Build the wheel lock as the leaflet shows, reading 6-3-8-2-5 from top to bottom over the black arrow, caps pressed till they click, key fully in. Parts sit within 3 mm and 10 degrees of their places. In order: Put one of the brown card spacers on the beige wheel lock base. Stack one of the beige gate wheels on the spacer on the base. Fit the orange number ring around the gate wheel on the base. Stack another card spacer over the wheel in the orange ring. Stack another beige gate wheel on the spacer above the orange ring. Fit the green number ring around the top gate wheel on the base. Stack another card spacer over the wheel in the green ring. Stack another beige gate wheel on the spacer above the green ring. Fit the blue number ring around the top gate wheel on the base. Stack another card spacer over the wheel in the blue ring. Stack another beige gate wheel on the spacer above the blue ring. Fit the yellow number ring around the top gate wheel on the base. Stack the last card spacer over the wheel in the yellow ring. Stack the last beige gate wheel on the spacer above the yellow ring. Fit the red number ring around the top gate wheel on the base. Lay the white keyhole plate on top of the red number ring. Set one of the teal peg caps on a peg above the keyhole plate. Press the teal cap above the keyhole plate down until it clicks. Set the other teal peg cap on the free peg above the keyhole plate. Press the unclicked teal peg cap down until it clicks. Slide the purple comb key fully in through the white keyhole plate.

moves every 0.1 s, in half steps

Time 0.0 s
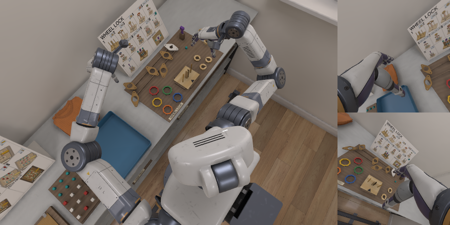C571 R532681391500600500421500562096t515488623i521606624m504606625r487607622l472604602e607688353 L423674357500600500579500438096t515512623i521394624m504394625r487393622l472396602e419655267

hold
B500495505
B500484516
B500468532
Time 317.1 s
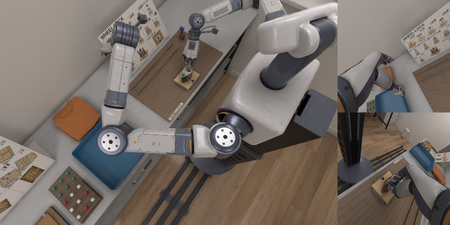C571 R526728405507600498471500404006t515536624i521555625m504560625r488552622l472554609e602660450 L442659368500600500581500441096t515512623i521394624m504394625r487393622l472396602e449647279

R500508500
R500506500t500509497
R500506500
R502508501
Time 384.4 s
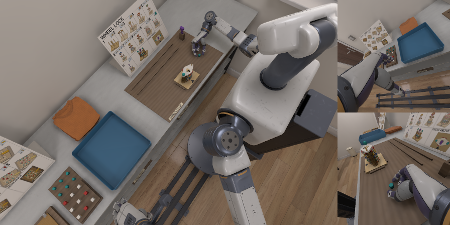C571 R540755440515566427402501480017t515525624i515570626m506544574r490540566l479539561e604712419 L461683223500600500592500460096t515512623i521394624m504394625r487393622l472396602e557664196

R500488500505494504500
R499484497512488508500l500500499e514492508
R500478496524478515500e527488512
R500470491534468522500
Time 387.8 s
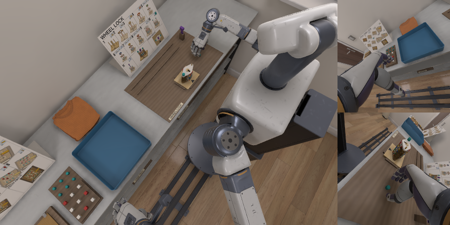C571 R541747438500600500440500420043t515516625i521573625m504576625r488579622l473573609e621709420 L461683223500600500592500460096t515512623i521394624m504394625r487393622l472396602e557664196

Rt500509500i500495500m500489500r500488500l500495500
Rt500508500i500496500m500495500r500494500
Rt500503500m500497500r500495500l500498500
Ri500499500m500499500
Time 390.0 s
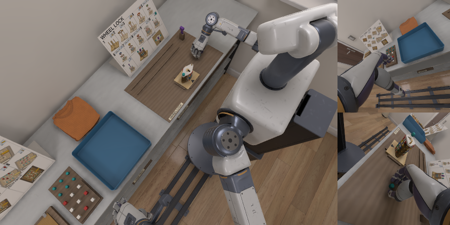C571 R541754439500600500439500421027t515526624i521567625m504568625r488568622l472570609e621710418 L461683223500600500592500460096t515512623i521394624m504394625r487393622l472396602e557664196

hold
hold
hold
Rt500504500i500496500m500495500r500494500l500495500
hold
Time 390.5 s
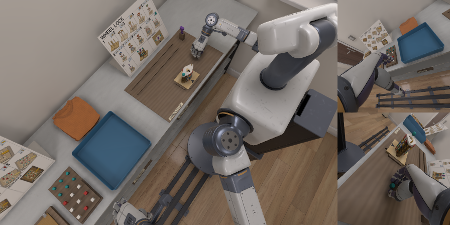C571 R541755439500600500439500421023t515528624i521565625m504565625r488565622l472567609e621710418 L461683223500600500592500460096t515512623i521394624m504394625r487393622l472396602e557664196

Rt500504500i500495500m500495500r500494499l500495500
Rt500504500i500495500m500495500r500494499l500495500
Ri500495500m500495500r500495500l500495500
Rt500503500i500495500m500495500r500496500l500495500
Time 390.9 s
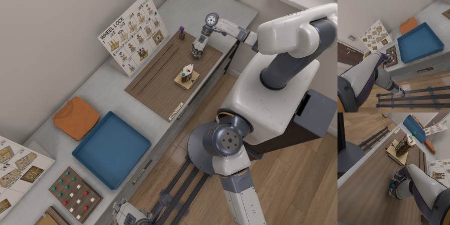C571 R541755439500600500439500421012t515532624i521559625m504559626r488558622l472561609e621710418 L461683223500600500592500460096t515512623i521394624m504394625r487393622l472396602e557664196

Rt500504500i500496500m500496500l500496500
Rt500501500i500499500m500499500r500496500l500494500
Rt501505499i500498499m500499499
Rt501509497i500496498m500498498
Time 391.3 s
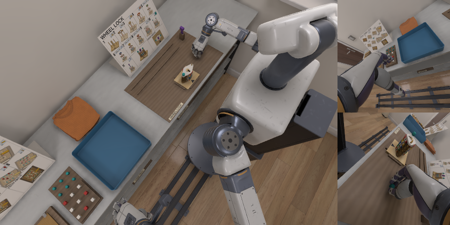C571 R541755439500600500439500421010t515533624i521557625m504558626r488554622l472555609e621710418 L461683223500600500592500460096t515512623i521394624m504394625r487393622l472396602e557664196

Rt501511496i500495498m500497498
hold
Rt500505499m500496499r500498500l500499500
Rm500495498
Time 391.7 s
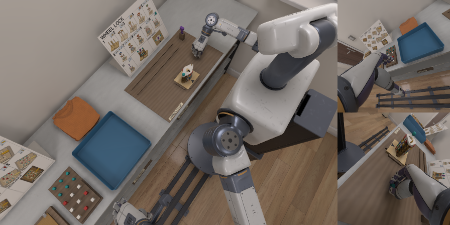C571 R541755439500600500439500421008t516535624i521557625m504558625r488552622l472554609e621710418 L461683223500600500592500460096t515512623i521394624m504394625r487393622l472396602e557664196

hold
Rt500506498
R493488486
R483464464
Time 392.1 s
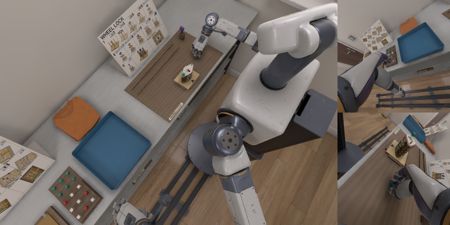C571 R540753437500600500439500421008t515534624i521556625m503557625r488551622l472554609e621710418 L461683223500600500592500460096t515512623i521394624m504394625r487393622l472396602e557664196

R467428431e492508492
R453394398e478510495
R444376376e457514498
R440376370500498500500t499508498m501497499e437512503
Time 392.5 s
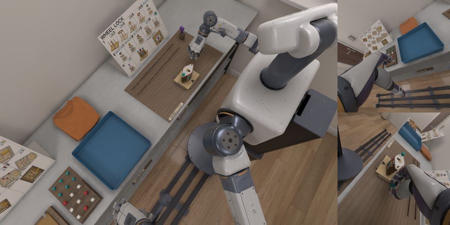C571 R532734418500600501439501420008t515534624i521556625m503557625r488551622l472554609e617712417 L461683223500600500592500460096t515512623i521394624m504394625r487393622l472396602e557664196

R450412392t500509498i499496499m501496499e437514498
R465462425t500510497i499495498
R483500460
hold
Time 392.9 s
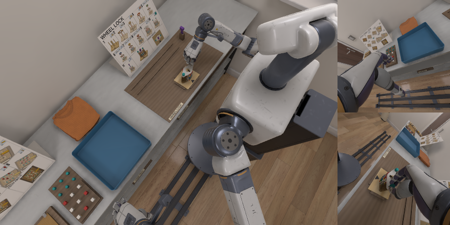C571 R526727405500600501440501420007t515535624i521556625m504558626r488551622l472554609e608714416 L461683223500600500592500460096t515512623i521394624m504394625r487393622l472396602e557664196

R497504497t500507498i500496499
Rt500505499
hold
R500500500i499497499
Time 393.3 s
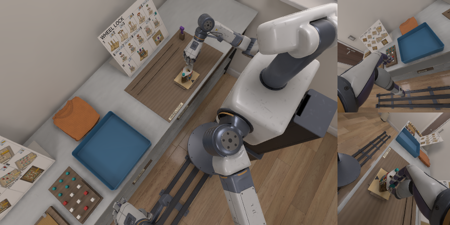C571 R525727405500600500440501420008t515534624i521556625m504557626r488551622l472554609e608715416 L461683223500600500592500460096t515512623i521394624m504394625r487393622l472396602e557664196

Rt500507498
hold
hold
R500502500
R498504499501500503500t500508497i500497499
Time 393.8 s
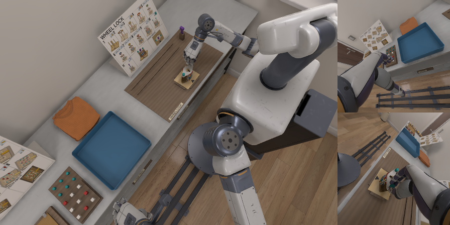C571 R525727405500600500440500420008t515534624i521556625m504557626r488551622l472554609e608715416 L461683223500600500592500460096t515512623i521394624m504394625r487393622l472396602e557664196

R496506498
R496506498
R498506499i500496499
R500506500t500508498
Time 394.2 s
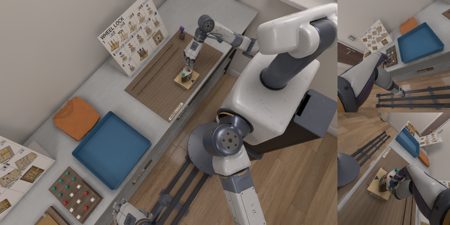C571 R525728405499600501440500420008t515534624i521556625m504558626r488551622l472554609e609715416 L461683223500600500592500460096t515512623i521394624m504394625r487393622l472396602e557664196

R500506500m500495498
R500508500
R500508500t500509497
R500506500m501495497
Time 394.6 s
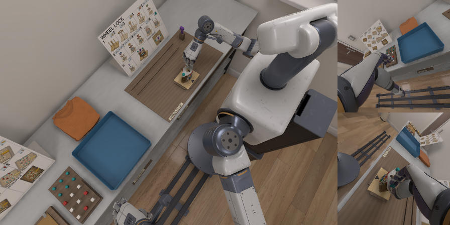C571 R525729405499600501440500420008t515535624i521556625m503557626r488551622l472554609e609715415 L461683223500600500592500460096t515512623i521394624m504394625r487393622l472396602e557664196

R500506500
R500506500i499495498
hold
hold
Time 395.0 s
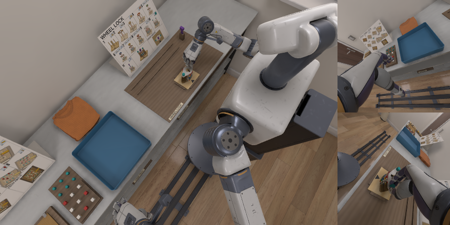C571 R525730405499600501440500420008t515534624i521556625m504557625r488551622l472554609e610715415 L461683223500600500592500460096t515512623i521394624m504394625r487393622l472396602e557664196

hold
Rt500505499i500498499m500497499
Rt500501500i501500500m500500501
Rt500498500i500502500m500502500r500502500l500502500
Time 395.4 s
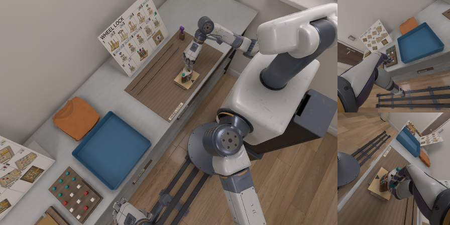C571 R525730405499600501440500420009t515533624i521556625m504558626r488551622l472554609e610715415 L461683223500600500592500460096t515512623i521394624m504394625r487393622l472396602e557664196

Rt500496500i500504500m500504500r500505500l500505500
Rt500494500i500508500m500507499r500508499l500511500
Ri500508500r500512500
Rt500498500i500505500l500508500
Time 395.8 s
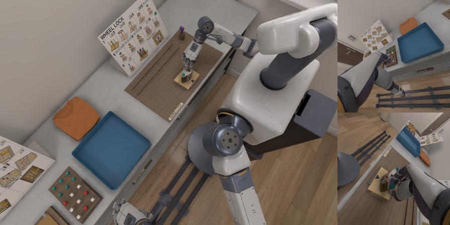C571 R525730405499600501440500420022t515528624i521565625m504565625r488562621l472564609e610715415 L461683223500600500592500460096t515512623i521394624m504394625r487393622l472396602e557664196

Rr500506501l501505500
hold
R500498500
R500494500
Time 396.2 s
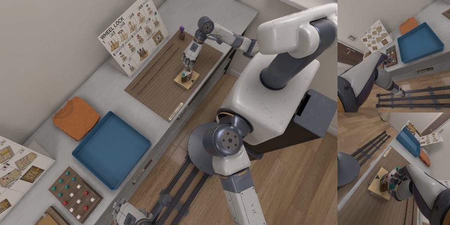C571 R525730405499600501440500420023t515528624i521565625m504565625r488565622l473568609e610715415 L461683223500600500592500460096t515512623i521394624m504394625r487393622l472396602e557664196

R500486500
R498480499
R495478498
R490480493499500497500
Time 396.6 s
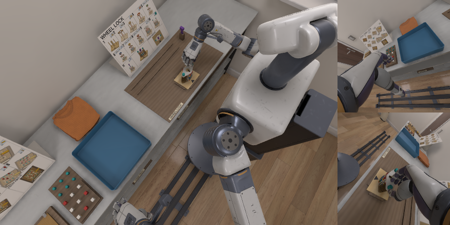C571 R524727405499600501440500420023t515528624i521565625m504565625r488565622l473568609e608715416 L461683223500600500592500460096t515512623i521394624m504394625r487393622l472396602e557664196

R484486486496500494500
R481492485494500493500
R481500483494500493500e476498505
R485502489e485494509
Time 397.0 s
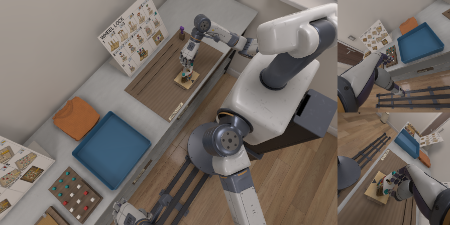C571 R521725402503600498440500420023t515528624i521565625m504565625r488565622l473568609e603714417 L461683223500600500592500460096t515512623i521394624m504394625r487393622l472396602e557664196

hold
R498500499
hold
hold
R500502500
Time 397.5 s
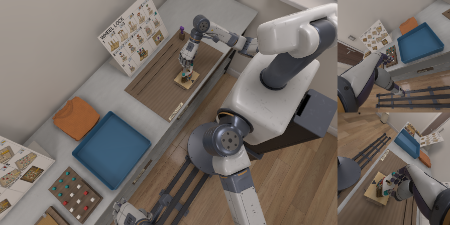C571 R521726401503600498440500420023t515528624i521565625m504566625r488565622l473568609e602714418 L461683223500600500592500460096t515512623i521394624m504394625r487393622l472396602e557664196

R500506500
R500508500
R500508500
R500508500
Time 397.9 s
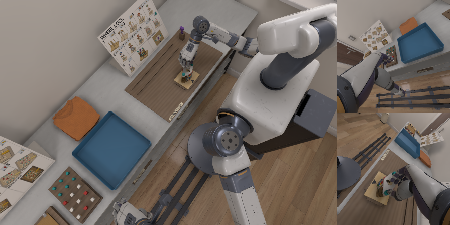C571 R521727401503600498440500420023t515528624i521565625m504566625r488565622l473568609e603714417 L461683223500600500592500460096t515512623i521394624m504394625r487393622l472396602e557664196

R500508500
R500508500
R500510500
R500512500
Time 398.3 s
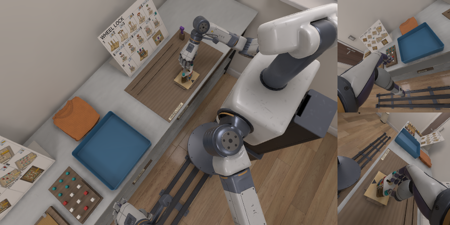C571 R521727401503600498440500420023t515528624i521565625m504566625r488565622l473568609e603714417 L461683222500600500592500460096t515512623i521394624m504394625r487393622l472396602e557664196

R500512500t500500501
R500514500498500499500t500501501
R499500502500500500500
R500502500
hold
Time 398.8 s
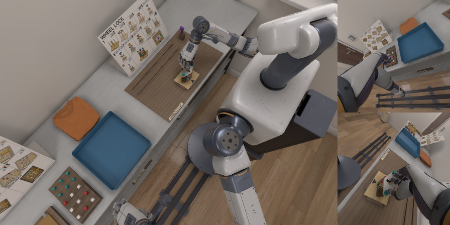C571 R521727401503600499440501420022t515528625i521565625m504566625r488565622l473568609e603714417 L461683223500600500592500460096t515512623i521394624m504394625r487393622l472396602e557664196

hold
hold
hold
R500492509498500499500t500497500i500503501m500503501r500504500l500503500
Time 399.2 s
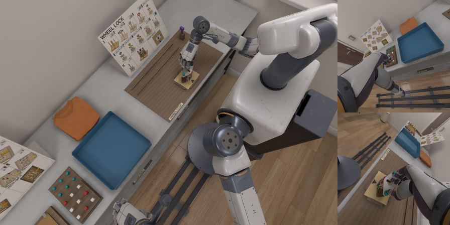C571 R521727401503600498440501420023t515528625i521565625m504566625r488566622l473568609e603714417 L461683222500600500592500460096t515512623i521394624m504394625r487393622l472396602e557664196

R498484523
R493484554m500502500
R491494584499500502500i500501500
R486500619
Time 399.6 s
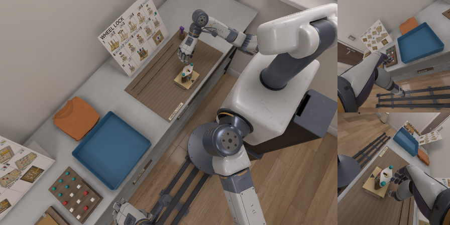C571 R520725412503600498440500420028t515525625i521568626m504568625r488569622l473571609e602711421 L461683222500600500592500460096t515512623i521394624m504394625r487393622l472396602e557664196

R485502642501500503500
R481502660e478440558
R480502666501502503500
R481500669
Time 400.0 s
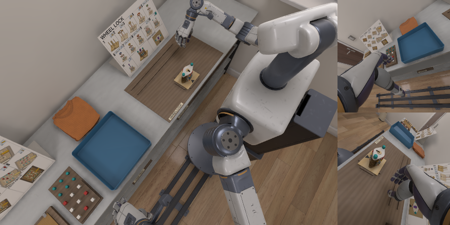C571 R516726442502600497439499420028t515525625i521568626m504568625r488569622l473571609e597702430 L461683223500600500592500460096t515512623i521394624m504394625r487393622l472396602e557664196

R482502663503502503500
R484502648
R484504629
R488506595
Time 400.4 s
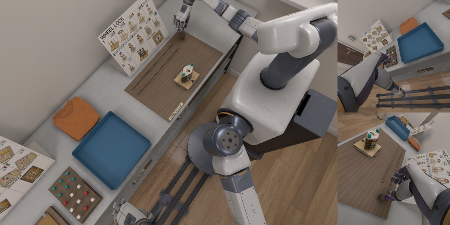C571 R513726469500600497439498421028t515525625i521568626m504568625r488569622l473571609e585689438 L461683223500600500592500460096t515512623i521394624m504394625r487393622l472396602e557664196

R491510564
R496510533
hold
hold
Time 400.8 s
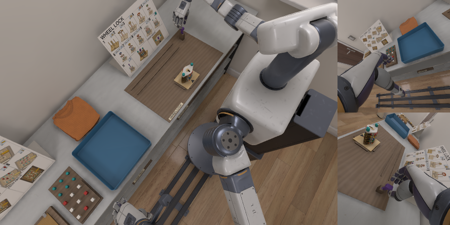C571 R512727475500600498439499421028t515525625i521568626m504568625r488569622l473571609e579683440 L461683223500600500592500460096t515512623i521394624m504394625r487393622l472396602e557664196

hold
R499508497502500501500
R498514495504500502500
R498522495
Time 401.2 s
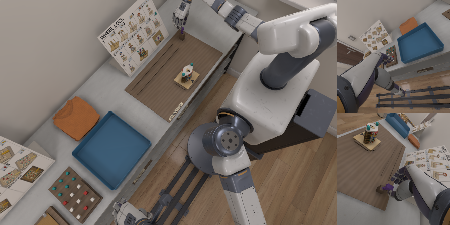C571 R512729475500600500439500421028t515525625i521568626m504568625r488569622l473571609e579684439 L461683223500600500592500460096t515512623i521394624m504394625r487393622l472396602e557664196

R499526497
R501526498
R500522500
R500512500
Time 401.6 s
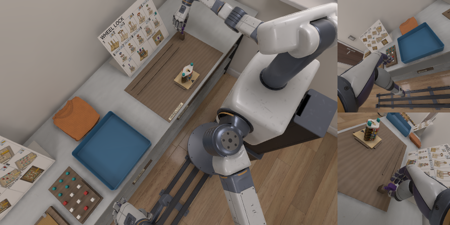C571 R512733475500600500439500421028t515525625i521568626m504568625r488569622l473571609e579685438 L461683223500600500592500460096t515512623i521394624m504394625r487393622l472396602e557664196

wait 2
R500500500
hold
Rt500512500i500488500m500488500r500488500l500488500
Rt501506499i500497499m500499500r500493500l500494500
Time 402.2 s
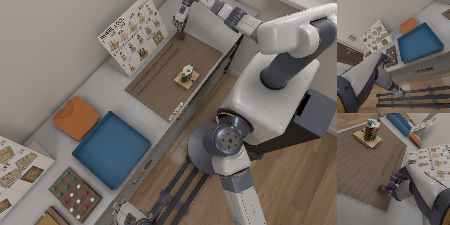C571 R512734475500600500439500421024t515527625i521566626m504566625r488567622l472568610e579686438 L461683223500600500592500460096t515512623i521394624m504394625r487393622l472396602e557664196

Rt500505500i500495500m500497500
Rt500503499i500497499m500499499r500493499l500494500
Rt501508498i500493499m500495499l500493500
Rt501513496i499492498m500495499
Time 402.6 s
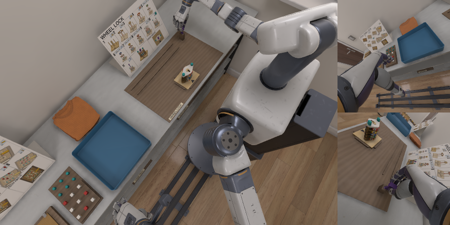C571 R512734475500600500439500421014t515532625i521560625m504561625r488557622l472559610e579685438 L461683223500600500592500460096t515512623i521394624m504394625r487393622l472396602e557664196

Rt501514496i499492498
hold
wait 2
R500494500
R500486500
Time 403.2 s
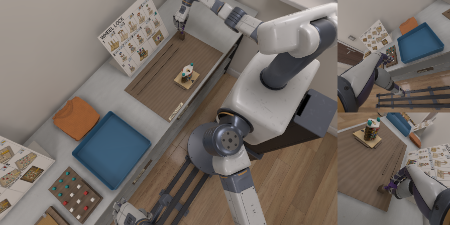C571 R512734475500600500439500421012t515533624i521560626m504561625r488555621l473557609e579685438 L461683223500600500592500460096t515512623i521394624m504394625r487393622l472396602e557664196

R500474500
R500462500
R500448500
R499440497
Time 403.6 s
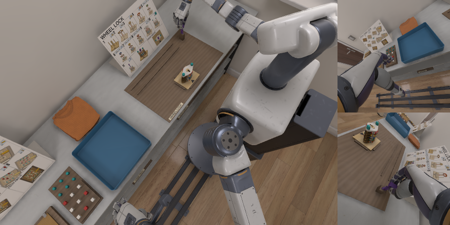C571 R512727475500600500439500421012t515534624i521560626m504561625r488555621l473557609e580684439 L461683223500600500592500460096t515512623i521394624m504394625r487393622l472396602e557664196

R501448483
R504462462e524520495
R507464431e542538490
R509452401e560534494
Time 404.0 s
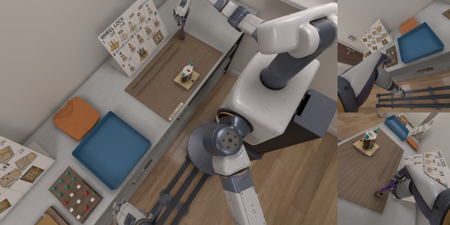C571 R513718468500600500439500421012t514534624i521560626m504561625r488555621l473557609e585686439 L461683223500600500592500460096t515512623i521394624m504394625r487393622l472396602e557664196

R514444370t502512496i500492497m501496498e569530493
R516444347e570520496
R517452330e562516495
R517462324e548518491
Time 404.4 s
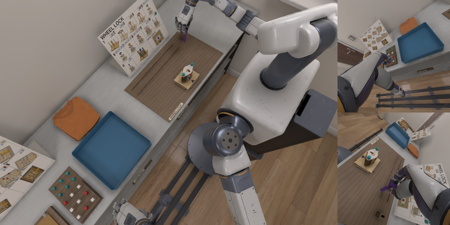C571 R515708442500600501439501421012t515534624i521560626m504561625r488555621l473557609e597691438 L461683223500600500592500460096t515512623i521394624m504394625r487393622l472396602e557664196

R517478326496498500500
R515490334
R513498348
R512502370
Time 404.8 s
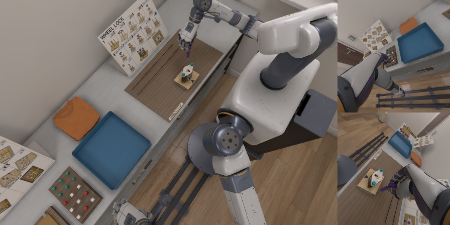C571 R518705411500600501440500420012t515534624i521560626m504561625r488555621l473557609e601696435 L461683223500600500592500460096t515512623i521394624m504394625r487393622l472396602e557664196

R508514403
R505524434
R502520466
R501510487
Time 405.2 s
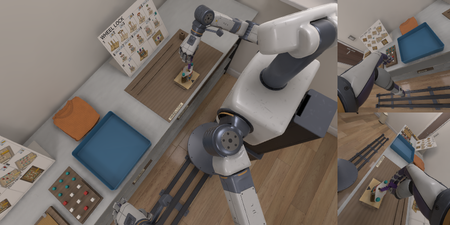C571 R520708396500600500440500420012t515534624i521560626m504561625r488555621l473557609e601700432 L461683222500600500592500460096t515512623i521394624m504394625r487393622l472396602e557664196

hold
hold
hold
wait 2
R500500500499500502500
